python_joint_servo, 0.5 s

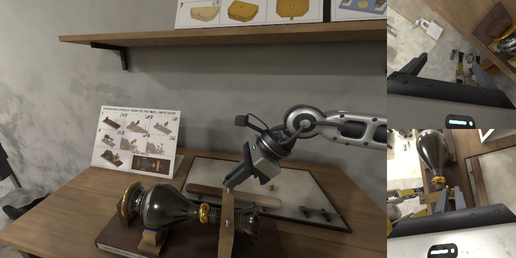R joints 114 67 -107 119 -69 56 -18, 419 -168 190, 23 53 -82, 91 -41 0, 16. L joints 148 57 -123 102 -59 102 -141, 380 300 308, 0 0 -100, 0 -100 0, 110. Torso joints 393. Base. Camera 131 -17 463, 90 -17 -39, -19 -98 0
right.servo_j([1.997, 1.171, -1.874, 2.084, -1.202, 0.984, -0.317])
right.gripper.move(0.016)
left.servo_j([2.577, 1.001, -2.147, 1.784, -1.023, 1.772, -2.455])
left.gripper.move(0.110)
torso.move(0.393)
base.move(0.000, 0.000, 0.000)

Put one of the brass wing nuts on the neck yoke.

right.servo_j([1.985, 1.170, -1.877, 2.084, -1.211, 0.972, -0.323])
right.gripper.move(0.000)
